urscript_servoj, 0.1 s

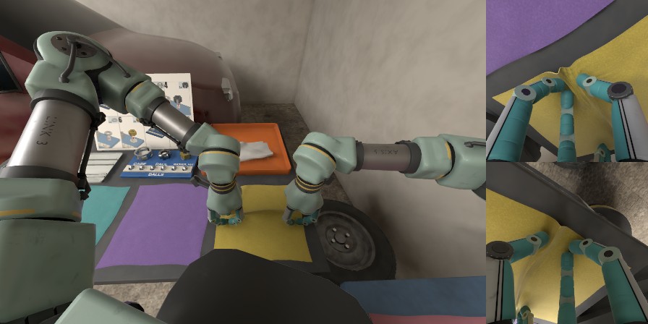R joints 96 19 -100 113 -117 96 44, 412 -32 16, -1 -1 -100, -94 -34 1, 23, tips 0 -35 147, 10 6 146, -10 6 147. L joints -63 147 53 135 -108 70 95, 351 154 17, 1 0 -100, 94 34 0, 14, tips 0 23 148, 9 -6 146, -10 -6 147. Torso joints 241. Base. Head 18 42. Camera 105 27 483, 71 23 -67, 31 -95 0
servoj([1.6813, 0.3286, -1.7487, 1.9677, -2.0369, 1.6840, 0.7651]) # right
rq_move(213) # right
set_thumb([0.000, -0.035, 0.147]) # right
set_index([0.010, 0.006, 0.146]) # right
set_middle([-0.010, 0.006, 0.147]) # right
servoj([-1.1034, 2.5650, 0.9321, 2.3574, -1.8856, 1.2252, 1.6580]) # left
rq_move(229) # left
set_thumb([0.000, 0.023, 0.148]) # left
set_index([0.009, -0.006, 0.146]) # left
set_middle([-0.010, -0.006, 0.147]) # left
set_torso([0.241])
set_base([0.000, 0.000, 0.0000])
set_head([0.3136, 0.7316])

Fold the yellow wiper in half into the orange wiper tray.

servoj([1.6777, 0.3283, -1.7520, 1.9645, -2.0334, 1.6855, 0.7617]) # right
rq_move(217) # right
set_thumb([0.000, -0.032, 0.146]) # right
set_index([0.010, 0.006, 0.147]) # right
servoj([-1.1136, 2.5643, 0.9300, 2.3532, -1.8747, 1.2209, 1.6491]) # left
rq_move(237) # left
set_thumb([0.000, 0.016, 0.146]) # left
set_index([0.011, -0.006, 0.146]) # left
set_base([0.000, 0.000, 0.0002])
